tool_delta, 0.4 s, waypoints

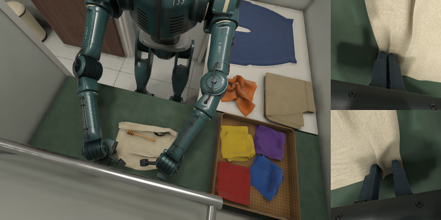R -209 737 55, 0 100 -1, -29 -1 -96, 21. L 30 737 9, 0 100 -2, 29 2 96, 2. Base. Camera 1530, 4 93 36, 100 -5 0

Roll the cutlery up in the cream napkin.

R498498504501500501489 L500499501500500500498 B500500500
